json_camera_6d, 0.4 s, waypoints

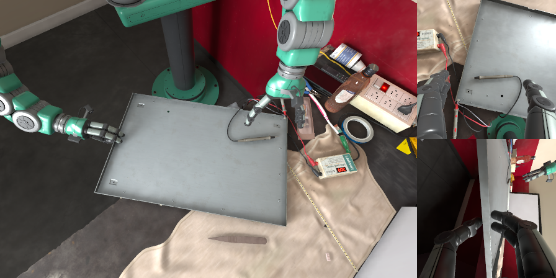R -299 0 675, 92 29 27, 36 -33 -87, 14, tips 0 -16 145, 12 16 147, -12 15 147. L 189 -50 585, -2 71 71, -100 1 -4, 126, tips 0 75 145, 12 -74 147, -12 -74 147. Camera 1395, 2 -40 -92
{"right": {"position": [-0.299, 0.000, 0.675], "rotation": [0.165, -0.899, 0.405, 0.363, -0.327, -0.873], "gripper": 0.014, "thumb": [0.000, -0.016, 0.145], "index": [0.012, 0.016, 0.147], "middle": [-0.012, 0.015, 0.147]}, "left": {"position": [0.189, -0.050, 0.585], "rotation": [0.032, 0.708, -0.706, -0.999, 0.008, -0.037], "gripper": 0.126, "thumb": [0.000, 0.075, 0.145], "index": [0.012, -0.074, 0.147], "middle": [-0.012, -0.074, 0.147]}}

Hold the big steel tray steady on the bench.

{"right": {"position": [-0.299, 0.000, 0.675], "rotation": [0.164, -0.900, 0.405, 0.363, -0.327, -0.873], "gripper": 0.000, "thumb": [0.000, -0.011, 0.145], "index": [0.012, 0.008, 0.147], "middle": [-0.012, 0.006, 0.147]}, "left": {"position": [0.210, -0.025, 0.582], "rotation": [0.215, 0.637, -0.741, -0.973, 0.202, -0.108], "gripper": 0.126, "thumb": [0.000, 0.075, 0.145], "index": [0.012, -0.074, 0.147], "middle": [-0.012, -0.074, 0.147]}}
